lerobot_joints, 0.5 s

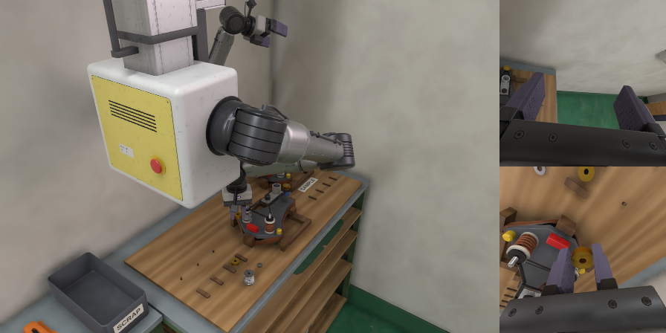R joints 65 8 -117 110 54 -73 -113, 273 29 170, 0 0 -100, -72 69 0, 27. L joints 59 13 -17 109 34 -90 43, 624 128 691, 82 -42 -39, -20 -85 49, 94. Torso joints 634. Base. Camera -518 -653 972, 68 53 -51, 61 -79 -1
{"right_j1.pos": 64.6, "right_j2.pos": 8.3, "right_j3.pos": -117.5, "right_j4.pos": 109.8, "right_j5.pos": 54.0, "right_j6.pos": -72.6, "right_j7.pos": -112.6, "right_grip.pos": 29, "left_j1.pos": 59.1, "left_j2.pos": 12.7, "left_j3.pos": -16.9, "left_j4.pos": 108.7, "left_j5.pos": 33.8, "left_j6.pos": -90.2, "left_j7.pos": 43.0, "left_grip.pos": 100, "t1.pos": 634.2, "forward.pos": 0.0, "left.pos": 0.0, "turn_left.pos": 0.0}

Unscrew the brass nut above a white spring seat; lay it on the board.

{"right_j1.pos": 48.7, "right_j2.pos": 11.6, "right_j3.pos": -122.3, "right_j4.pos": 113.0, "right_j5.pos": 35.2, "right_j6.pos": -77.3, "right_j7.pos": -83.9, "right_grip.pos": 17, "left_j1.pos": 59.1, "left_j2.pos": 12.7, "left_j3.pos": -16.9, "left_j4.pos": 108.7, "left_j5.pos": 33.8, "left_j6.pos": -90.2, "left_j7.pos": 43.1, "left_grip.pos": 100, "t1.pos": 634.2, "forward.pos": 0.0, "left.pos": 0.0, "turn_left.pos": 0.0}
